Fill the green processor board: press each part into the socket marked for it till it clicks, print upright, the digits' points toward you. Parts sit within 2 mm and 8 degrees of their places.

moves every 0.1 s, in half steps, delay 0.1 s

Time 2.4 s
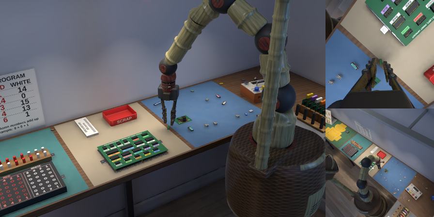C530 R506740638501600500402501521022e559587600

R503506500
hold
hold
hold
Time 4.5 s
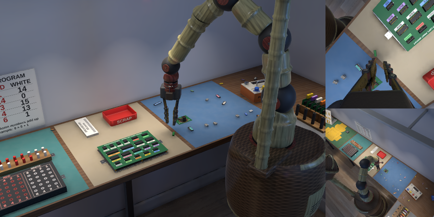C530 R509736631500600500401500516022e563584595

R513524474
R507524491
R503516500
R502506501500498500500
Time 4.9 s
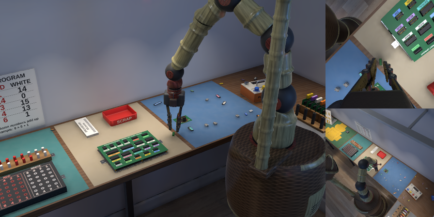C530 R512740625500600500401500513022e562584594

R503500500
hold
hold
hold
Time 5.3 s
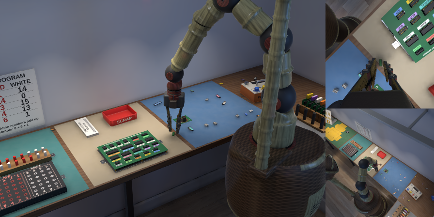C530 R512742625500600500401500512022e561585594

hold
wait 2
R499508504
R498518509500498500500
R499524507
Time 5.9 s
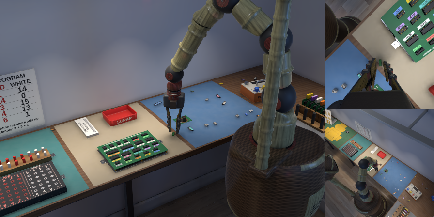C530 R512743625500600500401500512022e561585594

R502520504
R503514500
R503506500
R503500500
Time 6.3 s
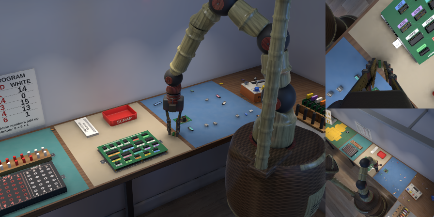C530 R511747626500600500401500511022e558588597

hold
R503498500500500500478
hold
R503496500
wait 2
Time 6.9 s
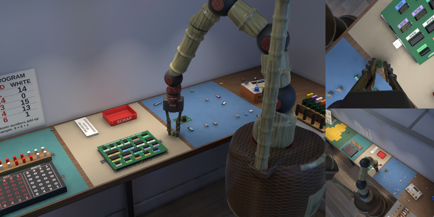C530 R511748626500600500401500511021e558589597

hold
hold
hold
hold
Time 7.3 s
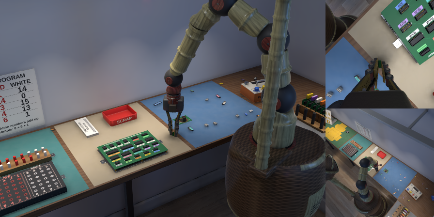C530 R511747626500600500401500511009e558589597

hold
hold
hold
R500470500500506500500
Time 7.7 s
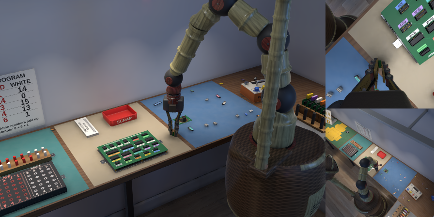C530 R511747626500600500401500511009e558589597

R491442498500514500500
R467430494500538500500
R443442485500560500500
R424464483500576500500
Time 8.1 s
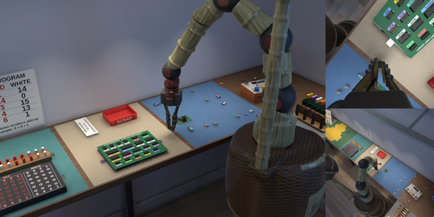C530 R507738625500600500404500529009e561584594

R420482482500578500500
R424494483499574502500
R426496484499566502500
R431498483499550502500
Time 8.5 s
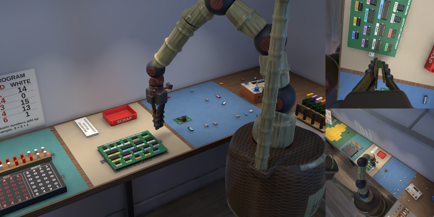C530 R491735622501600501431500572009e555586591

R436502484499534502500
R452512487500518503500
R471518492
R490518497
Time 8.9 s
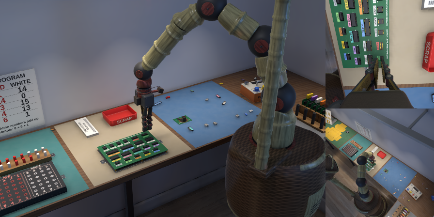C530 R479737619501600500448500585009e547591591

R500508500
R504502501
hold
hold
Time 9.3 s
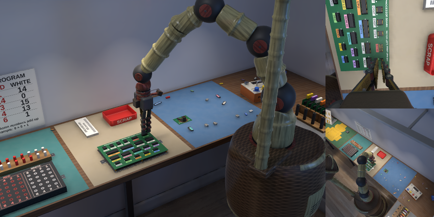C530 R478739619500600500448500585009e545593591

hold
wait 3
R499498507
R496500512
R497504510
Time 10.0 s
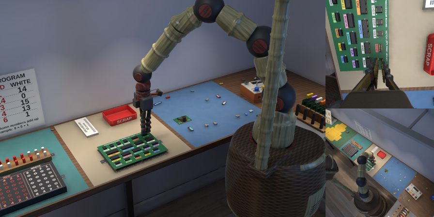C530 R477739619500600500448500585009e544593591

R502506504501500498500
R506508499
R504506498500500500500
R503504500
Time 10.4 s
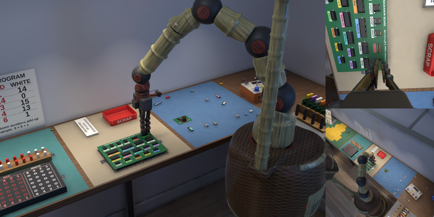C530 R477741620501600501448500585009e543595592

R502504501
R502508501
R503512500
R503516500
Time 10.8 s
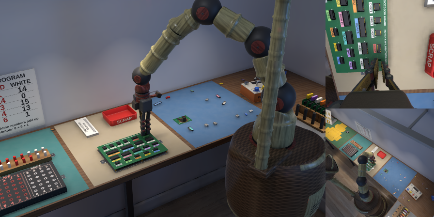C530 R477742620500600500448500585009e542595592

R503522500
R502526501
R502530501
R502522501
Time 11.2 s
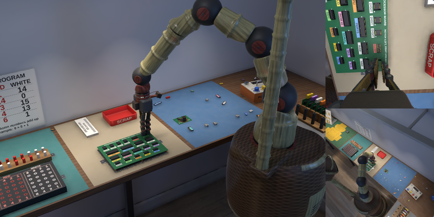C530 R477743620500600500448500585009e541596593

R503510500
R503502500
R503496500
R503492500
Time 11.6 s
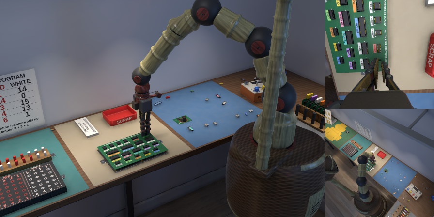C530 R477743620501600500448500585009e542596593

hold
R502490501
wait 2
R503494500
R503496500500500500510
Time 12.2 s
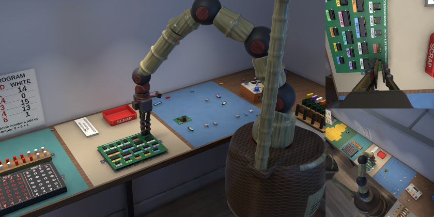C530 R477743620501600500448500585009e542595592

R503496500500500500509
hold
hold
hold
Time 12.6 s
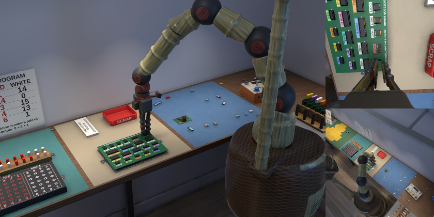C530 R477742620500600500448500585014e542595592

hold
R504494501
R510470503500506500500
R522446507500516500509
R549444516500540500500
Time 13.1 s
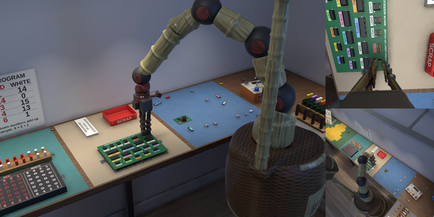C530 R478741620501600500449500586018e543594592

R575464524500562500500
R586484527500574500500
R581492527500576500500
R575496524500578500500
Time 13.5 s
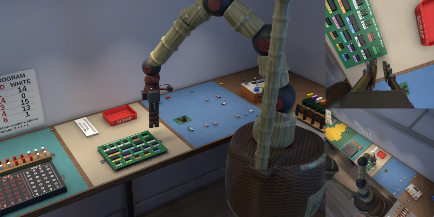C530 R490733625500600500483500599019e554587592

R574498523501578498500
R574496523501578498500
R574496523498578499500
R574496523500576500500
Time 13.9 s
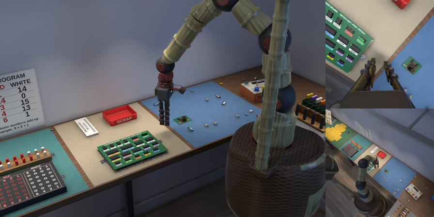C530 R504733629500600501537499593027e562583594

R577500526500576500500
R580502525501572498500
R580506525498566499500
R574514523501550498500
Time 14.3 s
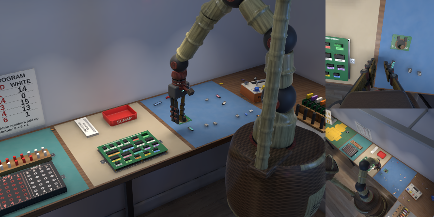C530 R519733634500600500579500562027e570581595

R563524520501532498500
R543530514501516498500
R522532507
R509524502
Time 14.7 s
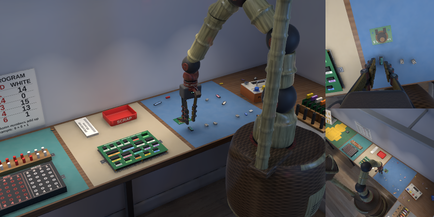C530 R532738638500600500592500539027e573581599

R503512500
hold
hold
hold
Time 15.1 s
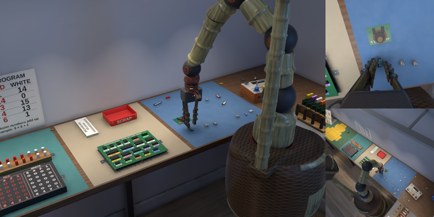C530 R532742638500600500592500539027e572583601

hold
hold
hold
R504510495
R503520493500498500500
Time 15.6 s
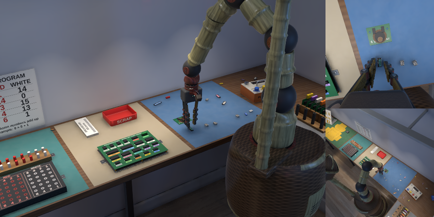C530 R532742638500600500592500539027e572583600

R503524493
R501518498
R503512500
R503508500
